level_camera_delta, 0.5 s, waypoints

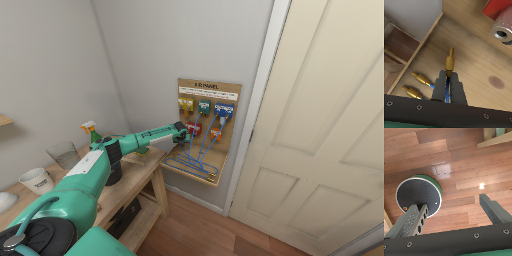R 536 363 3, 0 100 0, 90 0 -43, 110. L -67 594 729, 3 91 41, 100 -1 -5, 9. Base. Head 26 32. Camera 669, 0 53 85, 100 0 0

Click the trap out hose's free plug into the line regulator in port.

R500500500500500500500 L509449478500537500491 B500500500
